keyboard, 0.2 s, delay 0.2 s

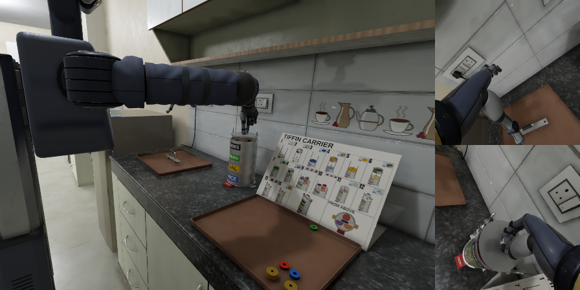R 133 170 1012, 0 100 0, 26 0 97, 12, tips 16 33 124, 24 59 125, 5 61 125, -10 43 56, -22 41 51. L -197 109 1243, 14 98 10, -79 17 -59, 96, tips 15 37 106, 21 -130 107, 4 -131 108, -13 -131 105, -30 -124 84. Base. Camera 426, 1 23 97, 100 -4 0

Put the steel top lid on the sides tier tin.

R> x12
